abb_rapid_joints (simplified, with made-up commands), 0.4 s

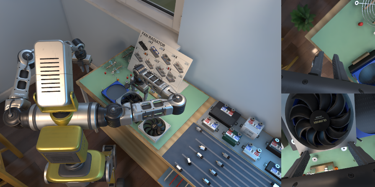R joints 94 83 -96 123 89 -86 85, 341 -340 872, 2 2 -100, 71 71 3, 94. L joints 110 3 -119 65 -59 75 42, 515 9 912, 0 0 -100, -18 -98 0, 22. Torso joints 336. Base. Camera -490 -323 1938, 62 -2 -79, -3 -100 0
T_ROB_R: MoveAbsJ [93.9,83.0,-96.4,123.0,89.2,-86.0,85.1], v10, fine, tool0;
T_ROB_R: g_MoveTo 93.7;
T_ROB_L: MoveAbsJ [110.2,3.2,-119.1,65.3,-59.0,75.0,42.3], v10, fine, tool0;
T_ROB_L: g_MoveTo 22.4;
Set_torso [335.5];
Set_base [0.0,0.0,0.0];

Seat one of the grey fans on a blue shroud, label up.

T_ROB_R: MoveAbsJ [94.2,83.0,-95.7,123.5,89.7,-87.7,85.7], v10, fine, tool0;
T_ROB_R: g_MoveTo 94.0;
T_ROB_L: MoveAbsJ [110.5,3.2,-119.0,65.3,-58.9,75.3,42.3], v10, fine, tool0;
Set_torso [333.7];
Set_base [0.1,0.1,0.0];
